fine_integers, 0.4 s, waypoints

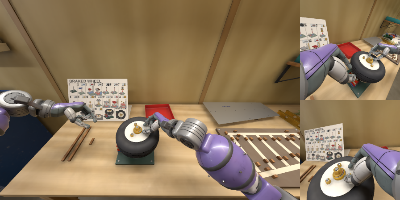R 473 23 993, 8 72 -69, 100 -3 8, 12, tips 15 28 124, 15 66 125, 6 43 74, -10 40 66. L 453 247 1046, -32 -67 -67, -90 43 0, 9, tips 15 -30 125, 15 -64 125, 6 -44 74, -10 -40 66. Base. Head 0 34. Camera 163 0 1359, 83 0 -56, 0 -100 0
47345,2253,99297,-17719,-17792,-8379,1195,1476,2756,12425,1523,6572,12544,604,4330,7401,-1033,4020,6578,45347,24742,104611,12695,-19998,5653,909,1477,-2973,12451,1512,-6380,12505,601,-4385,7440,-991,-3998,6597,0,0,0,12,6003

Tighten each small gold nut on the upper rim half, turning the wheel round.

48136,2265,99018,-15785,-19121,-7660,0,839,3202,12280,1510,6556,12547,569,4339,7405,-1035,4049,6519,45415,24721,104589,12697,-19994,5644,891,1429,-2915,12443,1473,-6427,12500,583,-4396,7400,-993,-3998,6607,11,-7,-1,8,6003
